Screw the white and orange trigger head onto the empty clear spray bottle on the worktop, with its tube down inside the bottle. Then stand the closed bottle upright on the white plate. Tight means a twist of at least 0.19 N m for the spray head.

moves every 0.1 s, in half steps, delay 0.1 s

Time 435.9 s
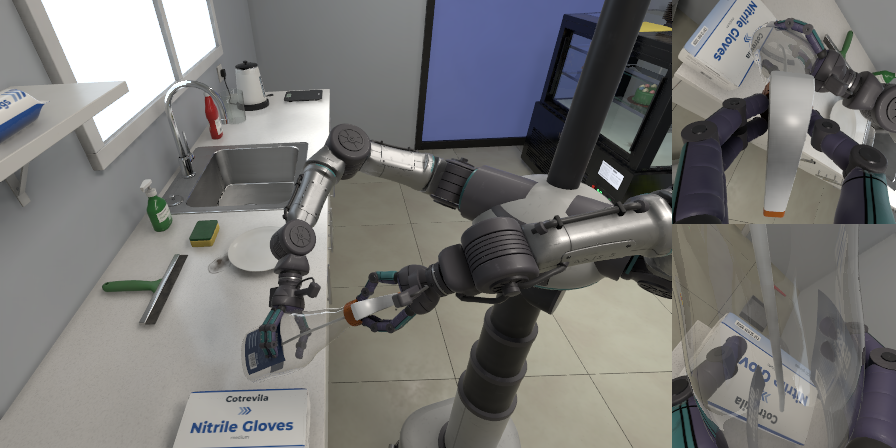C536 R476620336496552415435434462040t500474595i508524597m492525597e501582420 L506593331425564518465439571017t500515597i508486597m492486597e594559328

L496500499525478493500
L498504499526478495500
L496506501528476495500
L494506502527476493500
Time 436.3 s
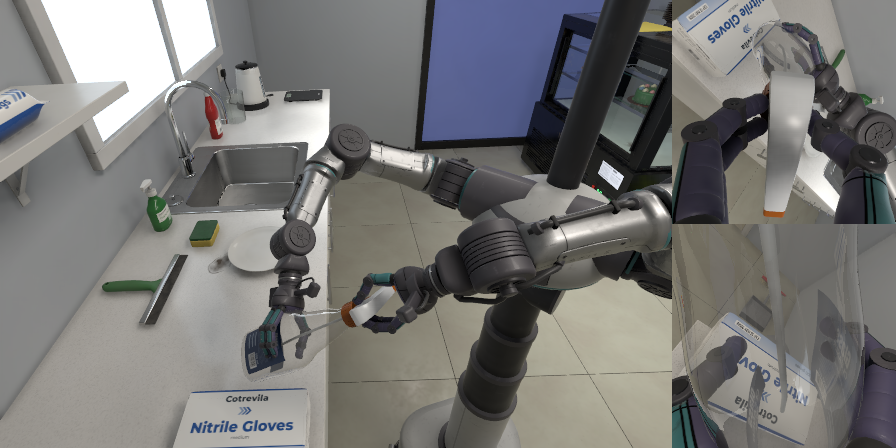C536 R476620335496552415435434462040t500474595i508524597m492525597e501582420 L506594331425564518449428547017t500515597i508486597m492486597e592559330

L495504503525478493500e492504502
L497504503524480496500
L498502501516486498500
hold
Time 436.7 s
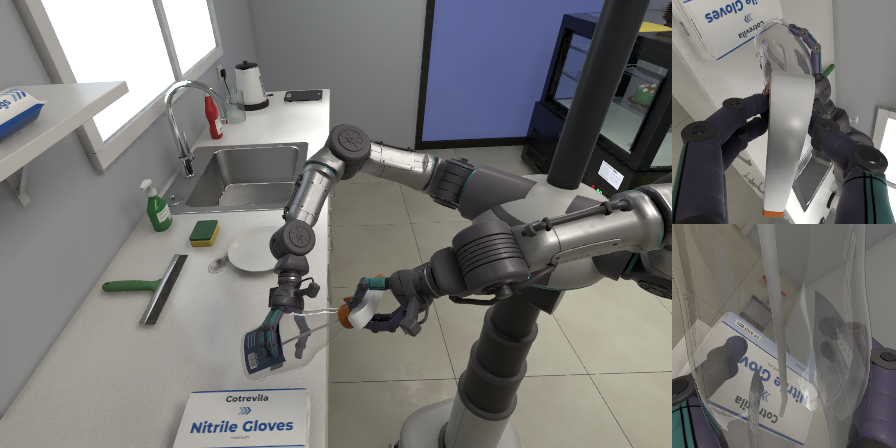C536 R476621336497553415435434462039t500474595i508523597m492525597e501582420 L505595332425564517441424528017t500515597i508486597m492486597e592559331

hold
R504498501506496498500 L501502504480516503500t500469477i500526485m500526485
R505498505512492497500 L504502507459536509500t500468475i500527484m500527484
R508496508515486496500 L506500509440552514500
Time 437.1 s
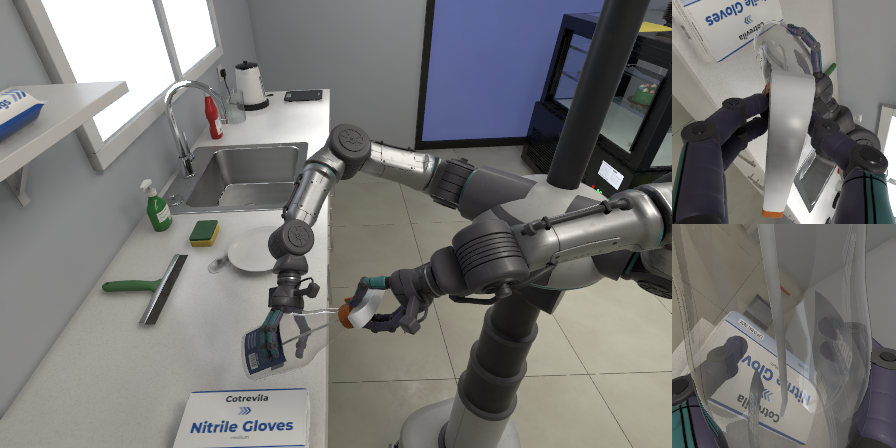C536 R476621336499555417435436458039t500474595i508523597m492525597e501581419 L505595332425564517445426539017t500515596i508486597m492486597e592559331

R511496511519484495500 L508500508428564517500
R511496511520482497500 L509500510422570519500
R511496511522482496500 L509500510420570519500
R513498511521482494500 L509500510420570519500
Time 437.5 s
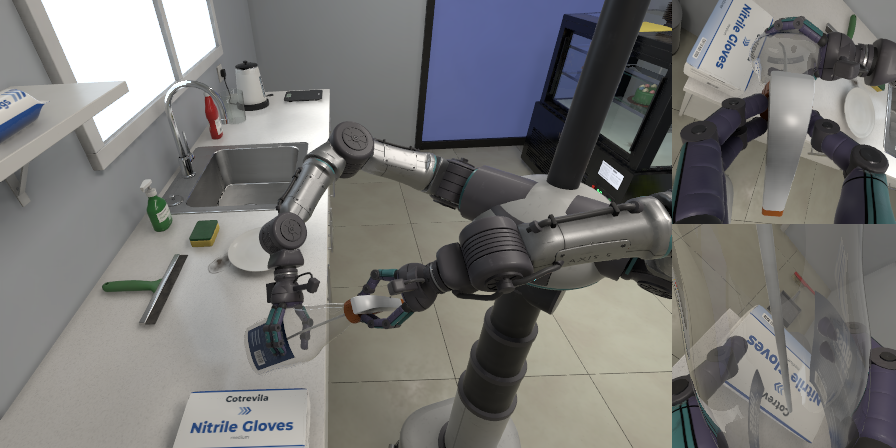C536 R479620339512567427440446441039t500474595i508523597m492525597e502579416 L507594334425564518490462592017t500514596i508486597m492486597e594560327

R513498511521482494500 L509498510420570519500
R511496511521482494500 L509498510420570519500
R511496511521482494500 L509498510422570519500
R511498511521482494500 L508498512422570519500e506518476
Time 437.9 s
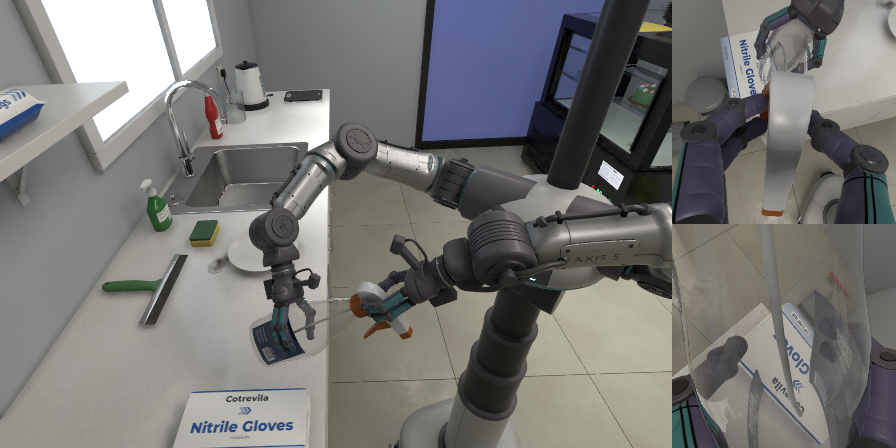C536 R481620341522576439446457428039t500474595i508523597m492525597e503578413 L509594336425563519535514593017t500514596i508486597m492486597e596561324

R511498511521482494500 L508498512422570519500
R511496511521482494500 L509498512422570519500
R512496513521482494500 L509498512422570517500
R512496513519482495500 L509498512422570517500
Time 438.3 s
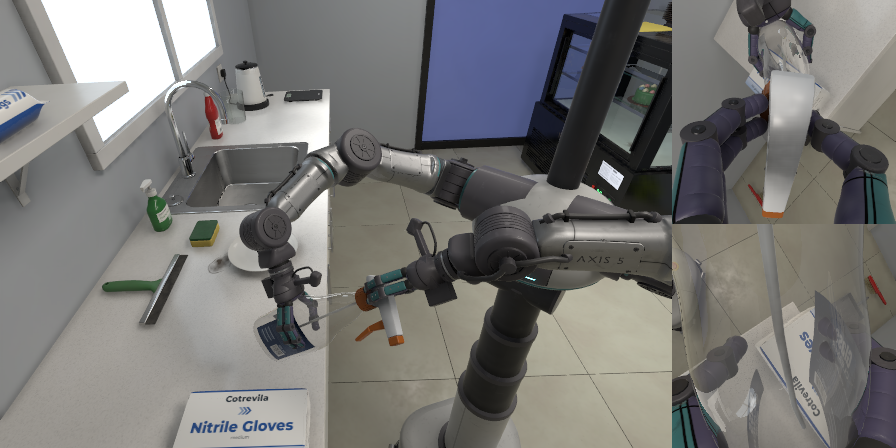C536 R483620344533583454455471416039t500474595i508523597m492525597e504578407 L510593338425563520565563542017t500515596i508486597m492486597e597564320

R511496511519482495500 L509500512420570518500
R511496511522482496500 L508498512420570518500
R512496513522482496500 L508498512422570517500
R512496513521482494500 L509498512422570517500
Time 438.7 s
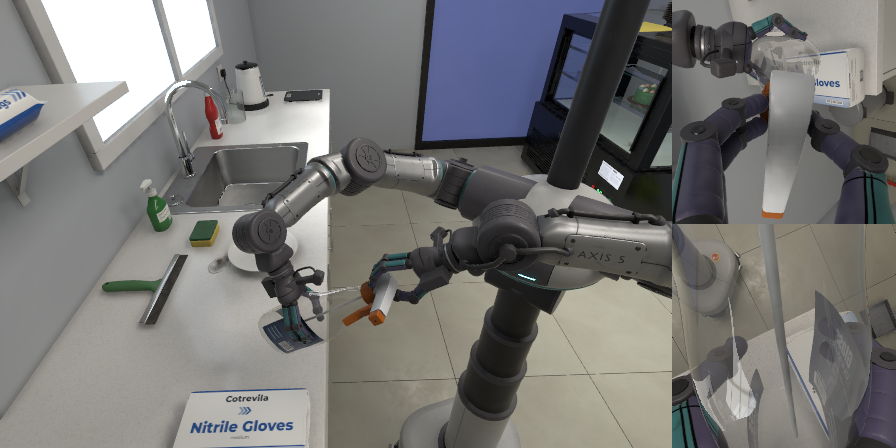C536 R486620347541588475467488406039t500474595i508523597m492525597e506580399 L512593341426564520553574458017t500514596i508486597m492486597e598567317

R511496511521482494500 L509500512420568518500e499514490
R509496512521482494500 L509498512420568519500
R509496512519482495500 L508498512422566519500
R509496510516484498500 L507498511436556515500
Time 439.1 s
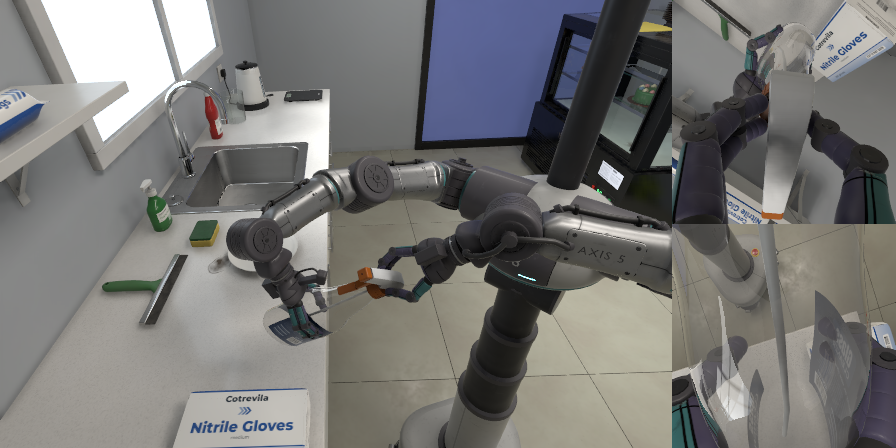C536 R488619350547588494480504402039t500474595i508523597m492525597e509586390 L514592343426565519509537408017t500514596i508486597m492486597e598569315

R508498508512488499500 L506500509451542511500
R505498505508494498500 L503500505472524505500
hold
hold
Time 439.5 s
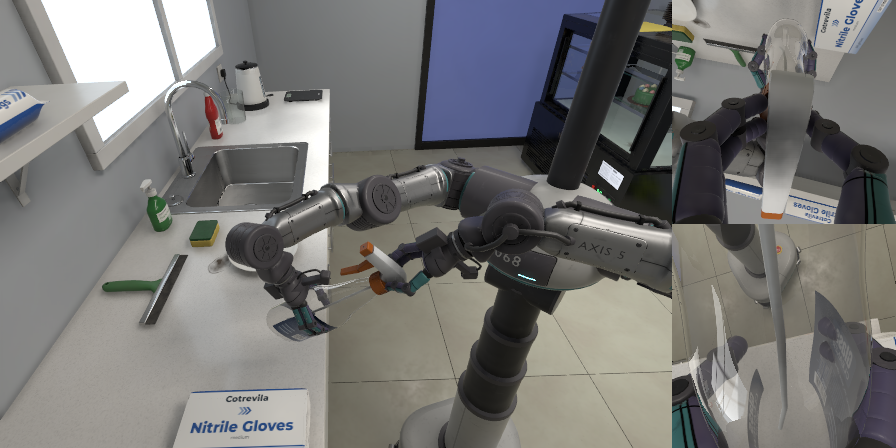C536 R489619351548587501485510402039t500474595i508523597m492525597e510590386 L515592344427566519488515402017t500514596i508486597m492486597e598569315

hold
L500500500488510503500
L500500500477520506500
Re499494504 L501502502467528509500
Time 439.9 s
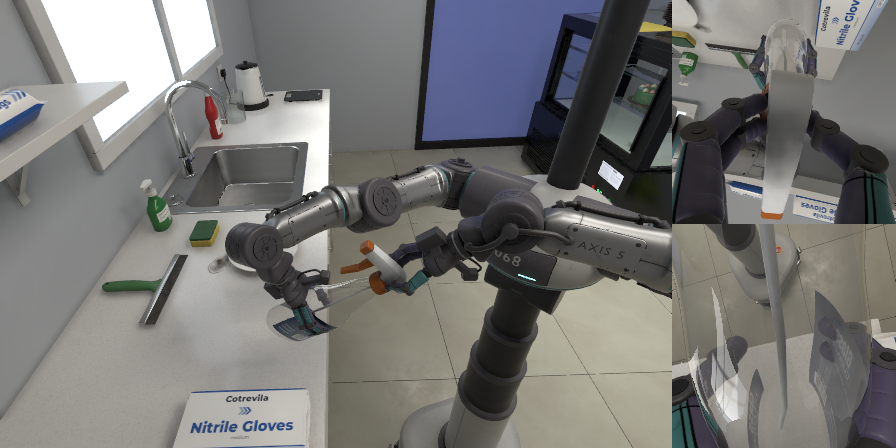C536 R489619351548587502485510402039t500474595i508523597m492525597e511591385 L515592344427566519481507402017t500514596i508486597m492486597e598569315

L501502502459534509500
L501502502455538510500e495510497
Re501500502 L500502500455538510500
L500502500458538511500
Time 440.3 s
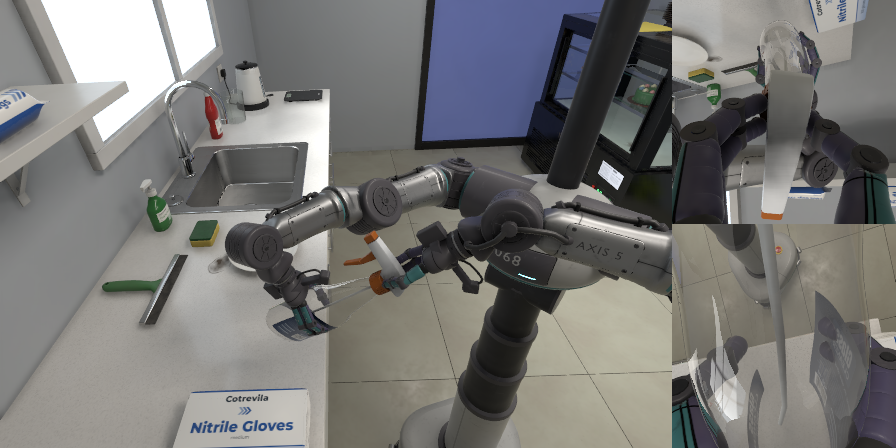C536 R489619351548587501485510402039t500474595i508524597m492525597e510591386 L515593344427566518457476413017t500514596i508486597m492486597e597571314

R502498501 L501500502456538512500
L501502502455538510500
L500502500455538510500
L500502500463532510500
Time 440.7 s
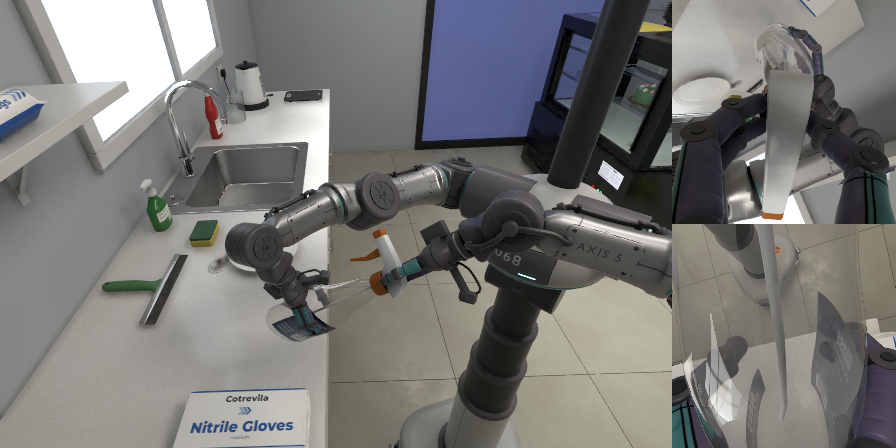C536 R489619351548588501485509402039t500474595i508524597m492524596e510589387 L516593344426565517441451436017t500514596i508486597m492486597e597571313

L500500500473524507500e497510497
L500500500485514504500
L498500501492506502500
Rt500533486i500470487m500469486 L498500501
